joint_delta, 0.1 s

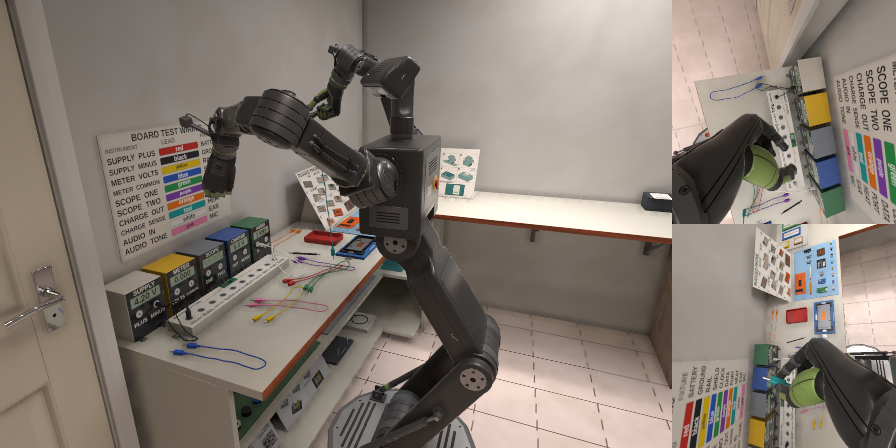R joints 149 32 -87 115 113 -106 -152, 355 -104 567, 79 34 -51, -8 -76 -64, 1, tips 15 36 125, 16 58 127, 7 45 64, -10 42 57, -22 42 51. L joints -22 125 34 114 113 -59 155, 480 244 397, 52 -67 -53, 1 -62 78, 12, tips 15 -28 124, 15 -66 125, 6 -43 74, -10 -40 66, -22 -39 60. Torso joints 452. Base. Camera -271 1160 665, 37 -87 -32, -92 -39 -2

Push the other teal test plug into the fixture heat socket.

R486470494470481506496499t501511497i502489496m500500500r500500499l500500500 Lt500500500i500500500m500500500r500500500l500500499 B500500500
